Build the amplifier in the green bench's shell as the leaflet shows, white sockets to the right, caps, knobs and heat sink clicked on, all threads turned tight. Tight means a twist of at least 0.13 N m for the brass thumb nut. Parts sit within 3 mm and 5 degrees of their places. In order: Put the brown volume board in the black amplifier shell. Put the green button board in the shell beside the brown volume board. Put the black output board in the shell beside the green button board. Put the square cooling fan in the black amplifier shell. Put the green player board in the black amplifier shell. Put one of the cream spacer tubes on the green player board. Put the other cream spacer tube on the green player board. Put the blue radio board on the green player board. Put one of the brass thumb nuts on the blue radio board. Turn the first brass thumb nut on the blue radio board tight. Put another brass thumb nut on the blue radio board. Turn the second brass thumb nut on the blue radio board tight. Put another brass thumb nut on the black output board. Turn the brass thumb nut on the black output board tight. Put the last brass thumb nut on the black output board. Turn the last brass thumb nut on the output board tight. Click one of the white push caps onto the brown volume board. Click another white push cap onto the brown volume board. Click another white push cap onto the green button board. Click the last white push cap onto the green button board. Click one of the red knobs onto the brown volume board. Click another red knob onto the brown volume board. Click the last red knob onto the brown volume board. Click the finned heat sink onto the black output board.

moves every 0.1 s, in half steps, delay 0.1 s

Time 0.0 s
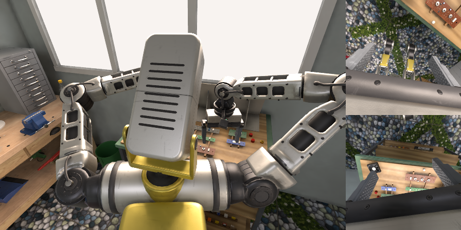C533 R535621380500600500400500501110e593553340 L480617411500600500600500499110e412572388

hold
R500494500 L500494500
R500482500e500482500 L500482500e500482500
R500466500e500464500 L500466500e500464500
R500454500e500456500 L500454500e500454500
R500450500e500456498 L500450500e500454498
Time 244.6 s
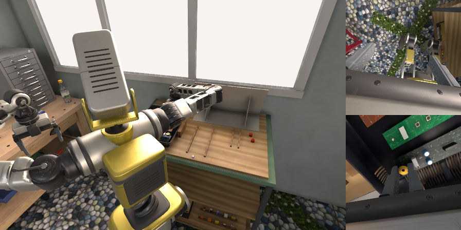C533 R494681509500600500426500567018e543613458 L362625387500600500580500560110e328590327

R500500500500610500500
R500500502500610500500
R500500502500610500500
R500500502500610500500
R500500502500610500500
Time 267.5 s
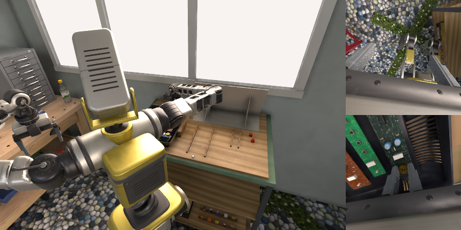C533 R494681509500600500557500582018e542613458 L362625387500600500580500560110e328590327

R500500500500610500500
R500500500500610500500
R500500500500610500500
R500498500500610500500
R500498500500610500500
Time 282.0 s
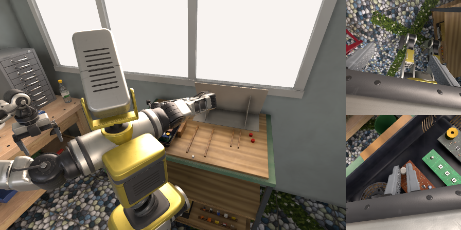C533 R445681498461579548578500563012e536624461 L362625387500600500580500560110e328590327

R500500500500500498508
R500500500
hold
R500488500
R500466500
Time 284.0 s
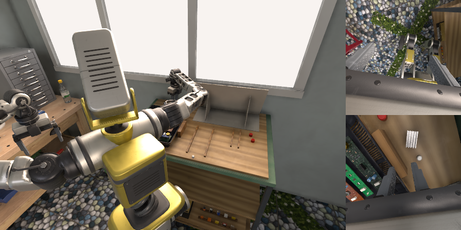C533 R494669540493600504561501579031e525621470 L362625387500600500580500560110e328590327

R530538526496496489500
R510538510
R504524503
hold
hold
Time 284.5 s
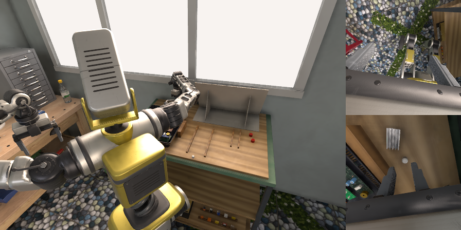C533 R499676545499600500559500581031e515622475 L362625387500600500580500560110e328590327

R501514504500500498500
R503528507
R501536504
R502536502
R500532502
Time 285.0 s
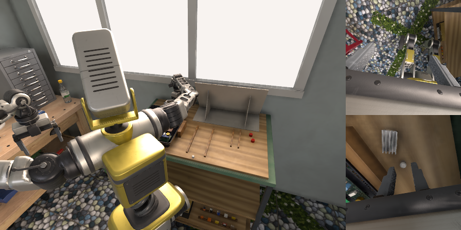C533 R500682546500600500559500581031e513624475 L362625387500600500580500560110e328590327

R500526502
R500516500
hold
hold
hold
R500500500500502500468
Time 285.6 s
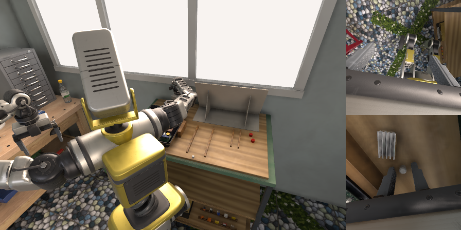C533 R500687546500600500559500581031e512626475 L362625387500600500580500560110e328590327

hold
R500500500500500500500
hold
R500488500
R500466500
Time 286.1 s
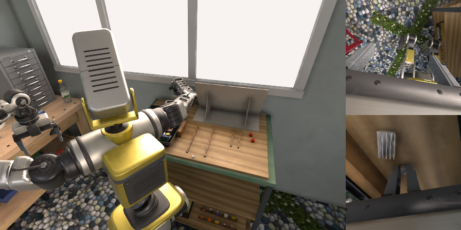C533 R500687546500600500559500581013e512626475 L362625387500600500580500560110e328590327

R500444498
R497432493
R494434477
R487446449
R483464422
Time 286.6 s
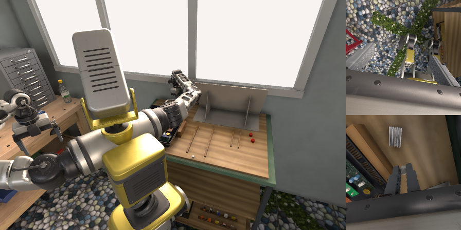C533 R499671543501600501559499581013e517621474 L362625387500600500580500560110e328590327

R480482405
R475494398
R474498394
R475500392
R475502392
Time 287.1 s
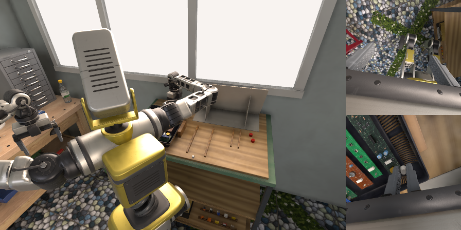C533 R493667517501600501559498581013e537615462 L362625387500600500580500560110e328590327

R474504394
R474504394
R475510398
R478522405
R484534428498500502500
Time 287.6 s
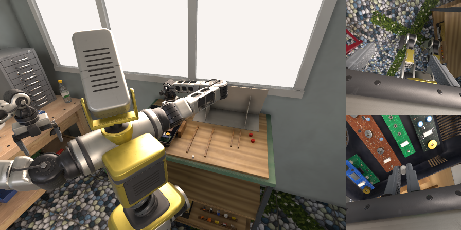C533 R486669489501600501559499581013e547604453 L362625387500600500580500560110e328590327

R492542464
R497534491
R498518500
hold
hold
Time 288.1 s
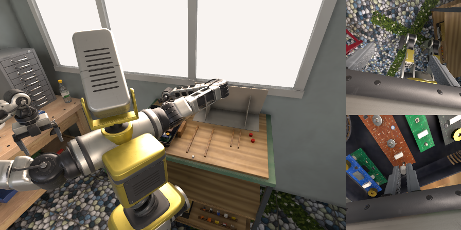C533 R485676482500600500559500581013e547603452 L362625387500600500580500560110e328590327

hold
R502504500
R502508502
R502514502
R500520500
R500524498
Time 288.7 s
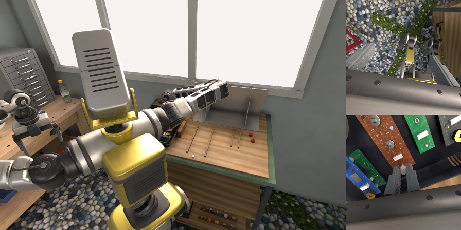C533 R485679482500600500559500581013e547603452 L362625387500600500580500560110e328590327

R500522500
R500512500
hold
hold
R500506500
R500514500
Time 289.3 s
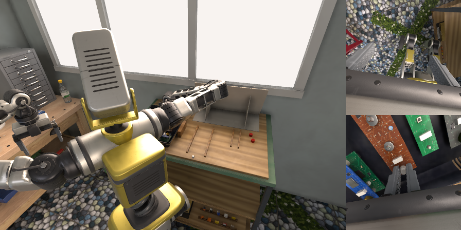C533 R485682482500600500559500581013e547605453 L362625387500600500580500560110e328590327

hold
hold
R502506500
R502502500
hold
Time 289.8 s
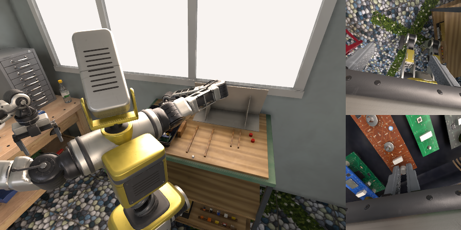C533 R485683482500600500559500581013e547605453 L362625387500600500580500560110e328590327

hold
R502502500498500500510
R502502500498500500508
hold
hold
R498488500
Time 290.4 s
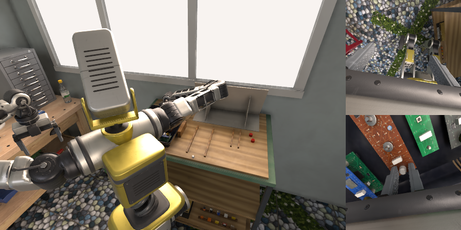C533 R485683482500600499559500581021e547605453 L362625387500600500580500560110e328590327

R498466500
R500446500
R502434498500502500500
R510436488496512497511
R526446470494526491500e514482478
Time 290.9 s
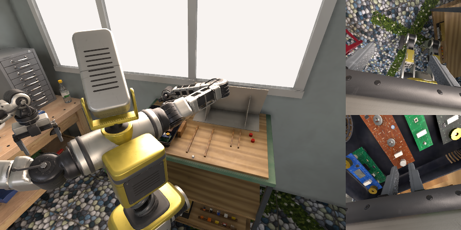C533 R485673482500600500560500580021e548601451 L362625387500600500580500560110e328590327

R539466452488542488500e515472470
R549490440484554487500e515462464
R557510433480560486500e513456460
R559520429478562488500e514454454
R560524427475562490500e510454453
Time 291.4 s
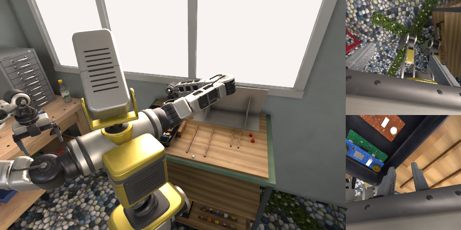C533 R496666469508599486586500550032e552592442 L362625387500600500580500560110e328590327

R556524423475562493500e509452447
R553522418474562495500
R548520413476558498500
R540520412478552500500
R530518410481546503500
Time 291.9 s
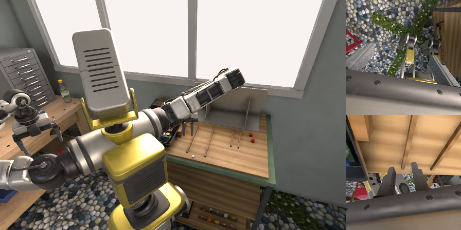C533 R511672447498592462600500495032e554579428 L362625387500600500580500560110e328590327

R520512420485538503500e499474451
R512508441489526502500
R508506465493514503500
R505502485498506502500
hold
